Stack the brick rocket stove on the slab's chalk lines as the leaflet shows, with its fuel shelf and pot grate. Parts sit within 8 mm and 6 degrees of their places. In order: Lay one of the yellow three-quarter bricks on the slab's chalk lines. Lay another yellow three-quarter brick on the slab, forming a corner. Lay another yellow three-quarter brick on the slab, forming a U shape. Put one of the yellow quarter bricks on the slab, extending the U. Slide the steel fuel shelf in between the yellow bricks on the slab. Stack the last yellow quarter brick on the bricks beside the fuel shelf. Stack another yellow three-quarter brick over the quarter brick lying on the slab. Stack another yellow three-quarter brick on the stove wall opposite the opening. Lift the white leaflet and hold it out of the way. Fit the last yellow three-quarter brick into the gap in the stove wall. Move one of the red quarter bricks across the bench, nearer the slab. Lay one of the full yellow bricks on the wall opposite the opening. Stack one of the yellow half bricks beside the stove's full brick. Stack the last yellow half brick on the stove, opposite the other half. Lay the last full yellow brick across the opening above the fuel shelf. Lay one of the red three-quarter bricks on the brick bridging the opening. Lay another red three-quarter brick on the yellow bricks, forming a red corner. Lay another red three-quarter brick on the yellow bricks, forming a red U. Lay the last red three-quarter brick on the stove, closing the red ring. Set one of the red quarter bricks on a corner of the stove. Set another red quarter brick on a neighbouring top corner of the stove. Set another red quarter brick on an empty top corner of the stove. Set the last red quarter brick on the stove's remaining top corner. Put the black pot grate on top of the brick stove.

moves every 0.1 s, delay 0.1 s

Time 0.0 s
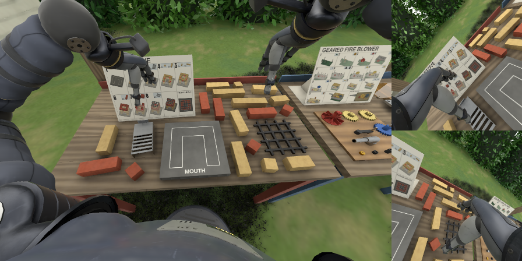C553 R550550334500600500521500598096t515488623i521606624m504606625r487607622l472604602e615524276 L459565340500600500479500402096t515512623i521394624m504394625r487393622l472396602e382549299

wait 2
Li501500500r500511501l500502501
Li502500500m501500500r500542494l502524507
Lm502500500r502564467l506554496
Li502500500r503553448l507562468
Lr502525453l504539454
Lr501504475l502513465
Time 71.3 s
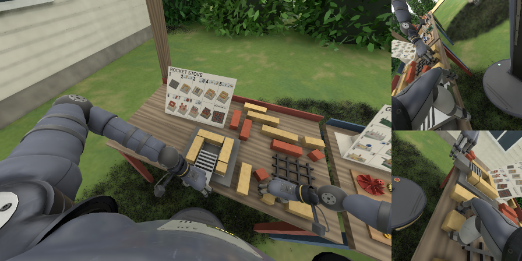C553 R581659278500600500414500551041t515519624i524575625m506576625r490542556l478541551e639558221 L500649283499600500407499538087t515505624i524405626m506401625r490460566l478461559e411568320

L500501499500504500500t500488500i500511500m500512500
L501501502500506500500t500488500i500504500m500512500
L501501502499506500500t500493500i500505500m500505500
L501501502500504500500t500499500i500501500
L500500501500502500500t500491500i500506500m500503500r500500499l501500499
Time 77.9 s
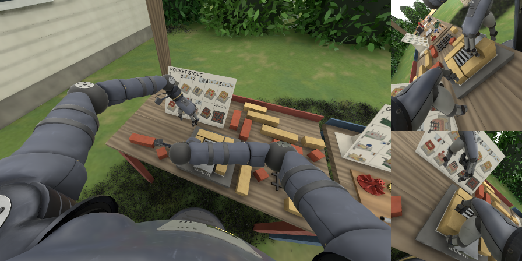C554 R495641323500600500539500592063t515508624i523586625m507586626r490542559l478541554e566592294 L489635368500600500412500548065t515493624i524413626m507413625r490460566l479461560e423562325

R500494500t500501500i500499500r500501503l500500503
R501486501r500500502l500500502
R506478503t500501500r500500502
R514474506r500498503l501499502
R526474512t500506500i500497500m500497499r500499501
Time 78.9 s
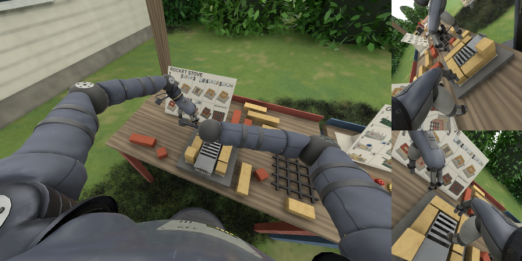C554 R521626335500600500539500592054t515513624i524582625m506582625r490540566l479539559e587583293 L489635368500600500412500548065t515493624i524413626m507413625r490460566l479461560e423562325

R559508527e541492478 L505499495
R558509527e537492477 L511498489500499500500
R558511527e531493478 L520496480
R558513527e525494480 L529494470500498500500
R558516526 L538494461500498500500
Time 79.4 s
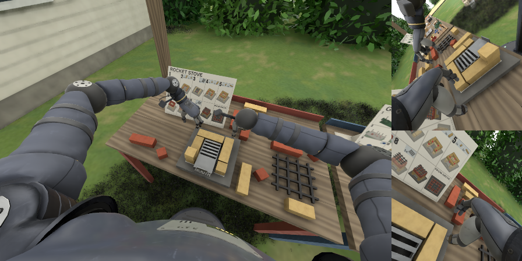C554 R553631350500600500539501592058t515511624i524583625m507583625r490540566l479539559e609577281 L496634361500600500412499547065t515493624i524413626m507413625r490460566l479461560e422561325

R557517526 L545494455500498500500e510490504
R555520526500501500500 L548496452500498500500e517488506
R553521525 L548498452500498500500e524488507
R546519522 L547501451500498500500e530490507
R538515518 L547502452500497499500e535490506
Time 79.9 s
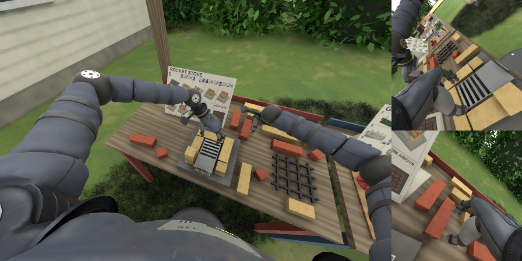C554 R584642364500600499540501592058t515511624i524583625m506583625r490540566l479539559e616577274 L521632336499600501410499543065t515493624i524413626m507413625r490460566l479461560e429555328

R525512512 L547505452499497499500e543490505
R514507507 L547508453
R506503503e499502500 L544515454500498500500e549502499
R502500501e499497500 L541520457e545513496
L535524463500498499500e539524493
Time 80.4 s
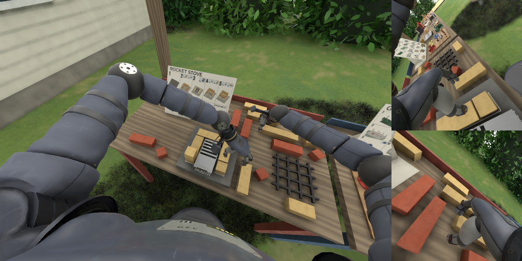C554 R594646369499600500540501592058t515511624i524583625m506583625r490540566l479539559e615577274 L546637309499600500408499540065t515493624i524413626m507413625r490460566l479461560e453551330

L528523472500498499500e528530492
L518518482e517522494
L510513490500499500500
L505506496
L501502498
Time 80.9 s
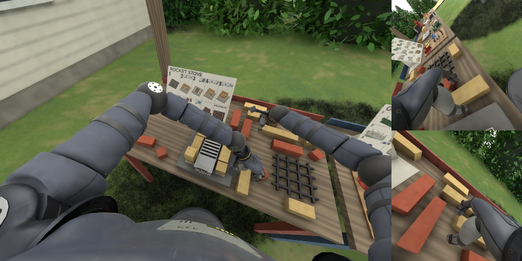C554 R594646369500600500540501592058t515511624i524583625m506583625r490540566l479539559e616577274 L558647298499600500407499537065t515493624i524413626m507413625r490460566l479461560e468562326

hold
hold
hold
hold
L500505500
L500512500
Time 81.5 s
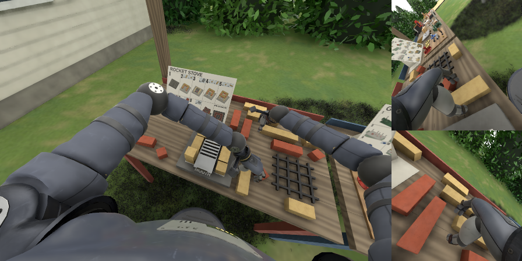C554 R594646369500600500540500592058t515511624i524583625m506583625r490540566l479539559e616577274 L558647298499600500407499537065t515493624i524413626m507413625r490460566l479461560e469562326

L500517500e499520496
L500519501t500496500i500504500m500504500e496525495
L499518500t500488500i500512500m500512500
L500514500t500488500
L501509500t500489500i500512500m500512500
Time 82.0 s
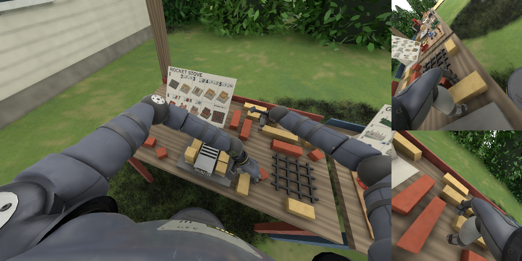C554 R594646369500600500540500592058t515511624i524583625m506583625r490540566l479539559e616577274 L558656298499600500407499537058t515489625i524417626m507417625r490460566l479461560e468572324

L500505500t500498500i500501500m499501500
Lt501490498i499505499m499505498r500500498l500500499
Lt503472493i498513497m499512496r500500497l501500497
Lt505459485i498522495m499521493
Lt504460485i498522495r500500497l501499497
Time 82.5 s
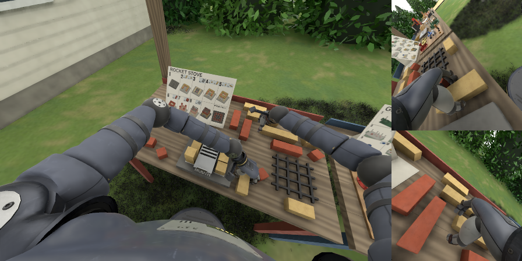C553 R594646369500600500540500592058t515511624i524583625m506583625r490540566l479539559e615577274 L558659298499600500407499537043t515481624i524423625m506423625r490460565l478461559e468574323

Lt505458484i498525494m499524492r500500497l501499497
hold
L500499500r500500497l500500498
L499494500t504458483m500524492l500500498
L499486501r500499497l500500498
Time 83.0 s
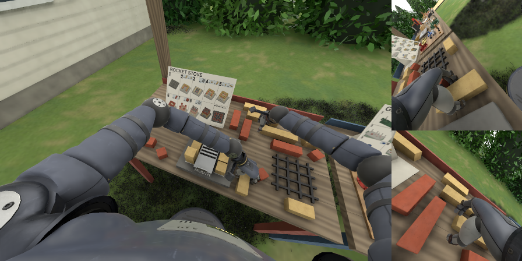C553 R594646369500600500540500592058t515511624i524583625m506583625r490540566l479539559e615577274 L558659298499600500407499537041t515480624i524424625m506424625r490460561l479460555e468574323

L499473502
L496462504t504459484i497523494m499522492r500499498l500499498
L488458510t504461486i497522495m499521493r500499498e482473510
L480459519t504462486i498521494e473474510
L471468528t504463487i498521495m499520493r500499499l500499499e465482508
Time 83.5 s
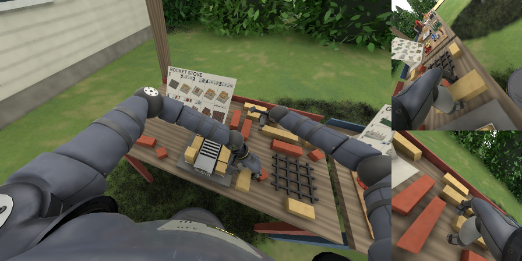C553 R594646369500600500540501592058t515511624i524583625m506583625r490540566l479539559e615577274 L555644300499600500407499537042t514481624i524424626m507424625r490459557l478459552e463564327

L465480533t504464488i498520495r499499499e459491505
L465491532m499519494e462498502
L470497527500501500500e470501500
L480501519e480504499
L488502512e489503499
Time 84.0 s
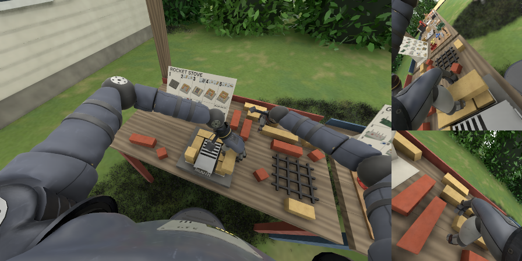C554 R594646369500600500540501592058t515511624i524583625m506583625r490540566l479539559e616577274 L539635316499600500407499538042t515481624i524425626m506424625r490458556l478458551e443560329

L495501505
L498499501
hold
hold
L501501499
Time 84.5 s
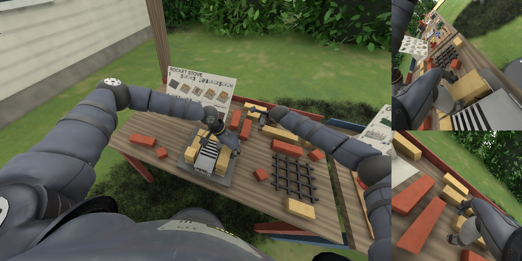C554 R594646369500600500540501592058t515511624i524583625m506583625r490540566l479539559e615577274 L535636320499600500408499538042t515481624i524425626m506424625r490458556l478458551e440561329

L501503499500499500500
L501506499
L500507500
L500506500
L500506500t502473493i498515497m499514496r500499500
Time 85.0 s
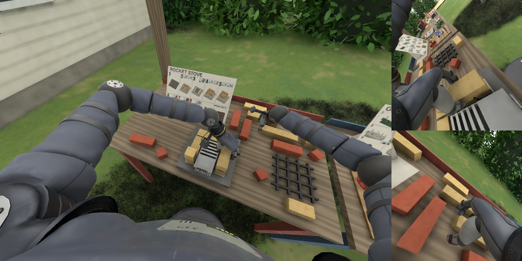C554 R594646369500600500540501592058t515511624i524583625m506583625r490540566l479539559e615577274 L536639320499600500407499537042t515481624i524425626m507424625r490458556l478458551e441563328

L500504499t501490498i499505499m500505499
Lt500501500i500499500m500499500r500501500
Lt500502500i500498500m500498500r500501500
Lt500503500i500497500m500497500
Lt500503500i500496500m500496500
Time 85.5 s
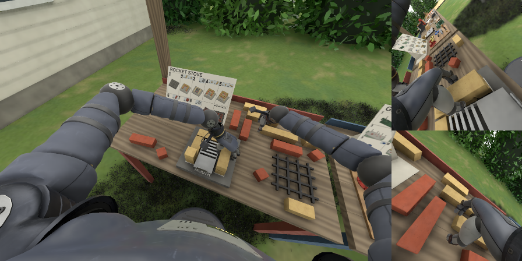C553 R594646369500600500540500592058t515511624i524583625m506583625r490540566l479539559e615577274 L536641320499600500407499537046t514484624i524423626m506423626r490458556l478458551e441564328

Lt501511500i500490500m500490500r500500503l500502504
Lt501508500i500493500m500493500r500501503l500501503
Lt501505500i500497500m500497500r500501507l501502506
Lt500499500
R500498500 L499494500t500499500l500500503
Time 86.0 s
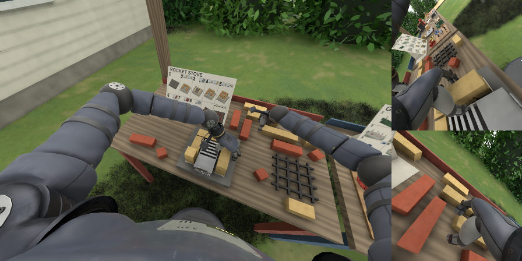C553 R594646369500600500540500592058t515511624i524583625m506583625r490540566l479539559e616577274 L536641320499600500407499537064t515493625i524414626m506414626r490459560l478460554e441564328

R500496499 L499487500t500499500r500500502l500500502
R500494499 L497480499r500500502
R499494499 L493475498r500500502e490483501
R499494500500501500500 L484472497l501500501e481479500
R499495500 L472474495r500500501e469482497
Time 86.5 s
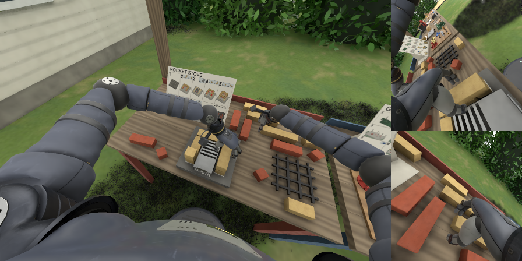C554 R594645369500600500540501592058t515511624i524583625m506583625r490540566l479539559e616577274 L534633319499600500407499537061t515492625i524415626m506415626r490460565l478461558e438559329

R499497499 L459482492e459485493
L449489491e449490487
L442495489e445493481
L439499488
L439503488
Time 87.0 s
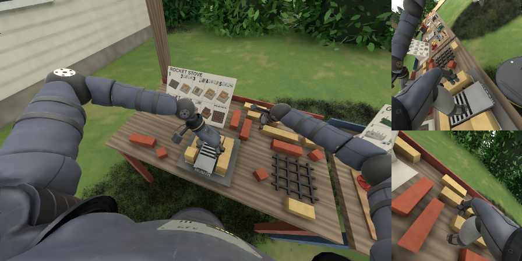C554 R594643369500600500541500591058t515511624i524583625m506583625r490540566l479539559e616576274 L510624315500600501407499537061t515492625i524415626m506415626r490460566l479461559e414551323

L442506489
L450508490
L460507492e466501470
L472506495e478498479
L483504497
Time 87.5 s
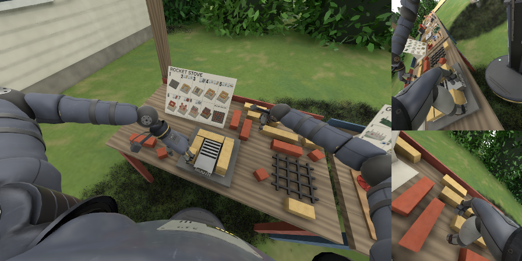C553 R594643369500600500541501591058t515511624i524583625m506583625r490540566l479539559e617576274 L482627310500600501407500537061t515492625i524415626m506415626r490460566l479461559e388553305

L493502499
L498501500
L500500501500499500500
hold
hold
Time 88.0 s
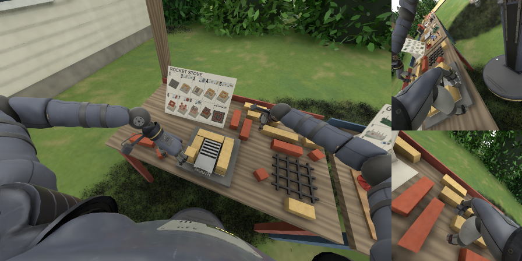C554 R594642369500600500541501591058t515511624i524583625m506583625r490540566l479539559e617576274 L477628309499600500407499537061t515492625i524415626m506415626r490460566l479461559e384552301

B501500500
B508500500
L500500500 B520500500
B534500500
B546500500
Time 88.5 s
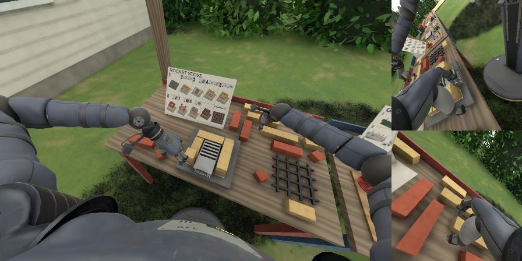C553 R594642369500600500541500591058t515511624i524583625m506583625r490540566l479539559e617576276 L477627310500600501407499537061t515492625i524415626m506415626r490460566l479461559e384552303

B554500500
B559500500
B559500500
B555500500
B548500500
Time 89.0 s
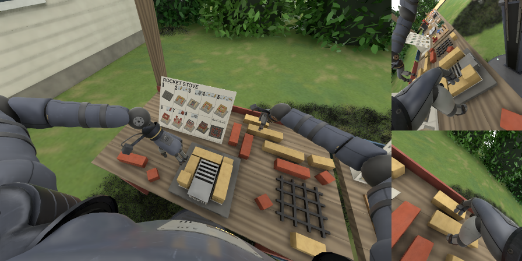C554 R594643369500600499541501591058t515511624i524583625m506583625r490540566l479539559e616576274 L477628309500600500407499536061t515492625i524415626m506415626r490460566l479461559e384552301

B538500500
B525500500
hold
hold
hold
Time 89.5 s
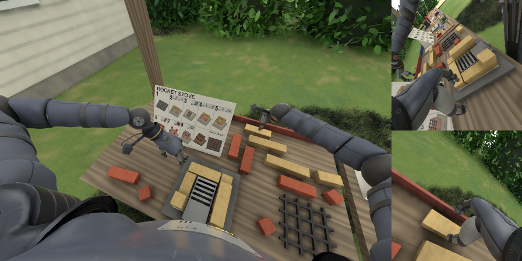C554 R594643368500600499541501591058t515511624i524583625m506583625r490540566l479539559e616576272 L477628308499600500407500537061t515492625i524415626m506415626r490460566l479461559e384552300

hold
hold
hold
hold
hold
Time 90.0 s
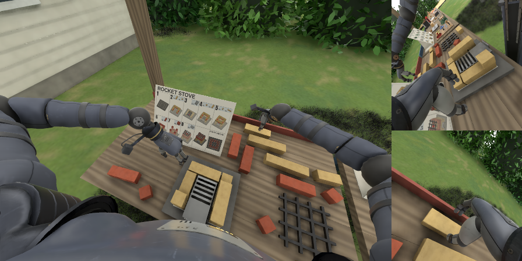C554 R594643368500600499541501591058t515511624i524583625m506583625r490540566l479539559e616576273 L477628309500600500407499536061t515492625i524415626m506415626r490460566l479461559e384552301

hold
hold
hold
hold
hold
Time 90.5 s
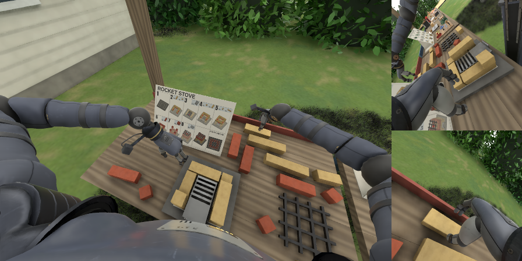C553 R594643369500600500541501591058t515511624i524583625m506583625r490540566l479539559e617576274 L477627309500600500407499536061t515492625i524415626m506415626r490460566l479461559e384552301

hold
R501505500
R502511500
R502517500
R501520500
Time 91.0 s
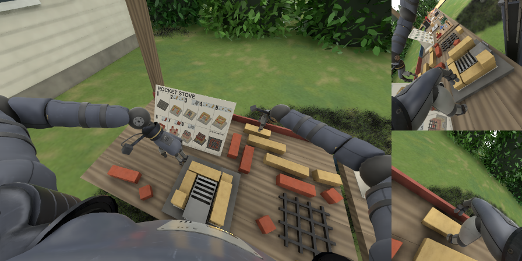C553 R594645369500600499541501591058t515511624i524583625m506583625r490540566l479539559e616577274 L477627309500600500407499536061t515492625i524415626m506415626r490460566l479461559e384552301

R500522499
R499520500t500504500i500496500m500496500
R500515500t500512500i500488500m500488500
R501512500t500512500i500488500m500489500
R501507501t500503500i500496500m499500500
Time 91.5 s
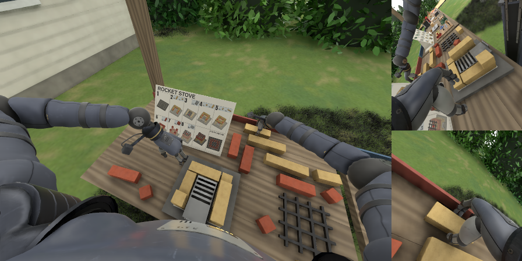C553 R595655369500600500541500591049t515514625i524579626m506578625r490540566l479539559e613582275 L477627309500600500407499536061t515492625i524415626m506415626r490460566l479461559e384552302

R500505499t501515497i499496499m500496498r500500498l500500499
Rt503533491i498488497m499489495r500500497l500500498
R500505500t505543484i498480495m499481493l501500497
Rr500500497
Rt505544483i498477494m500478493r500500497l501501497
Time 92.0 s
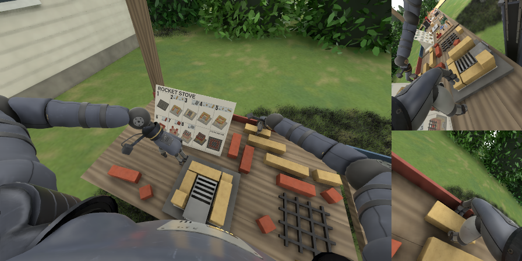C553 R595656369500600500541500591042t514518624i523575625m506575624r490540564l479539557e613583275 L477627309500600500407499536061t515492625i524415626m506415626r490460566l479461559e384552302

hold
Rr500500497l500500498
R500503500r500500497l500500498
R500498500
R500490500r500501497l500501498
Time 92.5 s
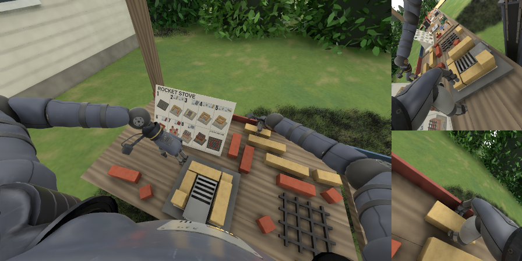C553 R595656369500600500541500591041t515519624i524575625m507575625r490540560l479539554e613583275 L477627309500600500407499537061t515492625i524415626m506415626r490460566l479461559e384552302

R499476498e509487498
R497462495t505542484i498478495e513481496
R493455485e517481490
R487457475t504540485i498479495m499479493r499501499l500501499e519483485
R480465464t504539486e518487482
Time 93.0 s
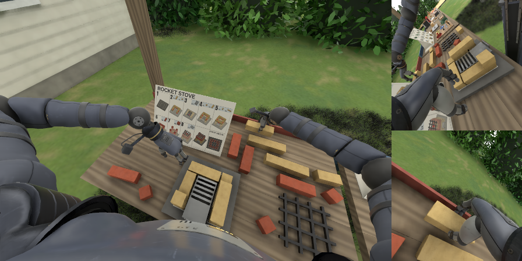C554 R593643365500600500541500591042t515519624i524575626m507575625r490541557l479540552e618576271 L477627309500600500407499536061t515492625i524415626m506415626r490460566l479461559e384552301

R474474456500499500500t504538487i498480495m498480494e516491480
R469480451i498481495m498481494r500502499e513494482
R465484448t504537488e509497486
R461487449t504536488e504502492
R458488451499499500500e500504499
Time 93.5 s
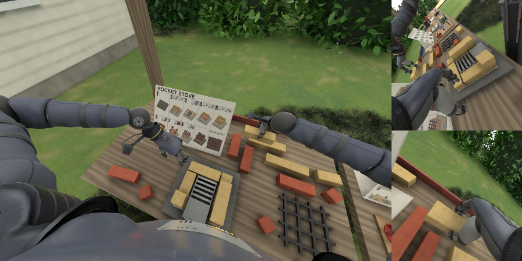C554 R578630342500600500540500591042t515519624i524575626m506575625r490543556l478541551e626572262 L477628309499600500407499536061t515492625i524415626m506415626r490460566l479461559e384552301

R455490454e494507508
R453492456e487511516
R450494458e479515524
R448495461499499500500e470520530
R446497464e461524534
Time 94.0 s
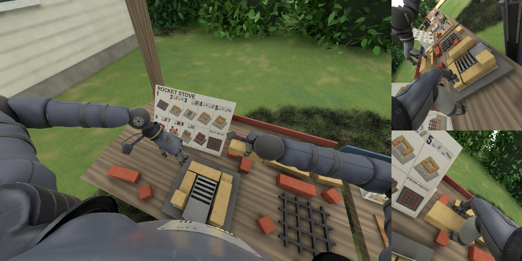C554 R554625317500600500540500592042t515518624i524575626m506575625r490543556l478541551e621577267 L477627309499600500407499536061t515492625i524415626m506415626r490460566l479461559e384552301

R446499467e453524536
R452499474500499501500e454509536
R460500479e459487538
R473500486e469478532
R485499492e479484519
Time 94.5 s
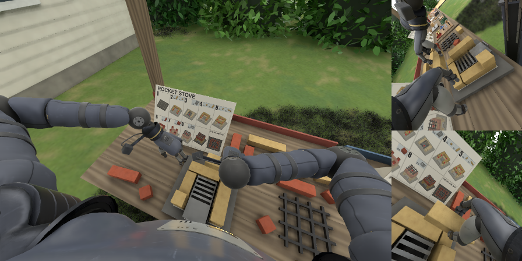C554 R528625301499600500538500592042t515518624i524575626m506575625r490543556l478541551e598583287 L477627309499600500407499537061t515492625i524415626m506415626r490460566l479461559e384552301

R493499496499500500500e490492509
hold
hold
hold
R500503499e501498501
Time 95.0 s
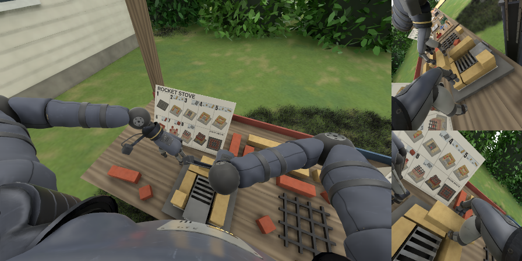C554 R523626299500600500538501592042t515518624i524575626m506575625r490543556l478541551e592579292 L477628309500600500407499537061t515492625i524415626m506415626r490460566l479461559e384552301

R501508499500499500500e501495501
R501513500t502536488m500482494e500492503
R500517500e498491505
R500517499e496492505
R500515500e497498502
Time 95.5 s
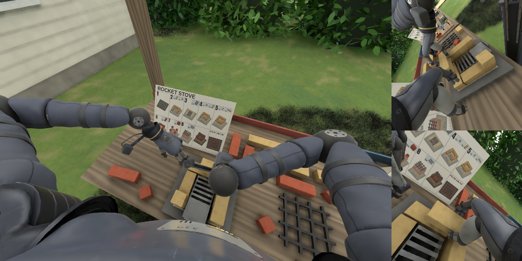C554 R523632298500600499537501593042t515518624i524575626m506575625r490543556l478541551e592576293 L477627309499600500407499536061t515492625i524415626m506415626r490460566l479461559e384552301

R500512500e499503499
R500510499t502528493i498486497m500486496e499504499
R500506499t500510498i499495499m500495499
Rt500499500i500501500m500501500
R500501500t500498500i500503500m500502500
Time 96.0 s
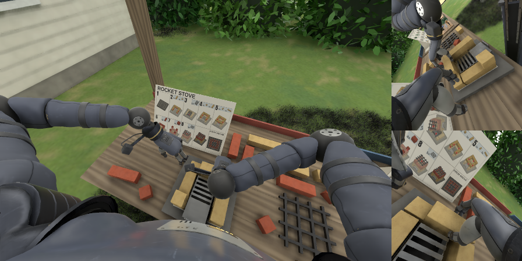C553 R523638299500600500537500593043t514517624i524575625m507575625r490543556l478541551e591576294 L477627309500600500407499536061t515492625i524415626m506415626r490460566l479461559e384552301

Rt500498500i500504500m500504500
Rt500497500i500504500m500504500
Rt501490499i500509500m500510500r500498504l500500503
Rt501492500i500506500m500506500r500499503l500499503
Rt500496500r500498507l501498506
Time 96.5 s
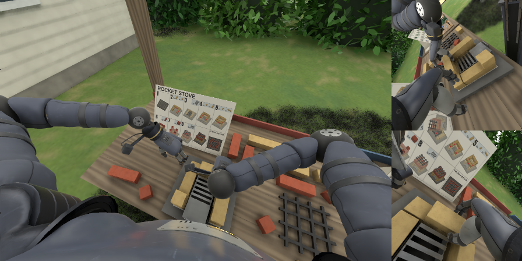C553 R523639299500600500537501593054t515512624i524581626m507581625r490543556l478541551e591577294 L477627309500600500407499536061t515492625i524415626m506415626r490460566l479461559e384552301

R500499499r500499504l500499504
R500493500l500500503
R500486501t500501500r500500502l500500502
R498477506r500500502e496476509
R496468513t500504500i500496500m500496500r500499503l501499502e493454516
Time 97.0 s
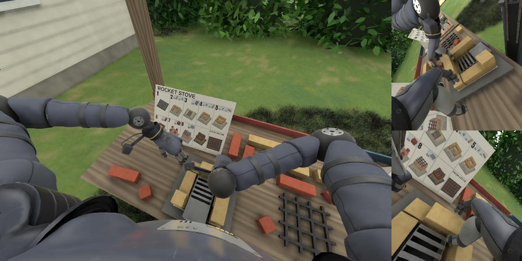C554 R523636299500600499537501593062t515508624i524585626m507585625r490541563l478540557e591575294 L477627309500600500407499536061t515492625i524415626m506415626r490460566l479461559e384552301

R492460523t500505500i500495500m500495500e490444515
R489457532t500505500m500495500e495452509
R486457541500499500500t500505500i500495500m500495500r500500501e495462505
R485460547t500504500i500495500m500495500
R484462550500499500500t500504500
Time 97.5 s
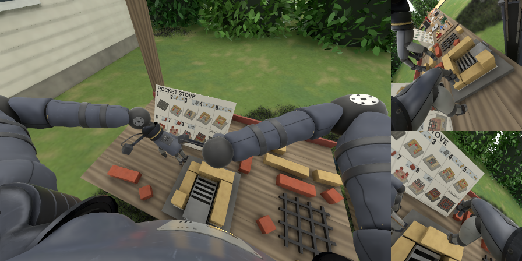C553 R519615313500600500537500593051t515513624i524580626m507580625r490540566l479539559e588551300 L477627309500600500407499537061t515492625i524415626m506415626r490460566l479461559e384552301

R483463551t500503500
R483464551t501514498i499493499m499493498r500501498l500500498e484479504
R483467552t500503500i500498500m500498500r500501500l500500501
R482470553501499500500t500499500i500501500m500501500r500500501l500500501
R482474554r500500501
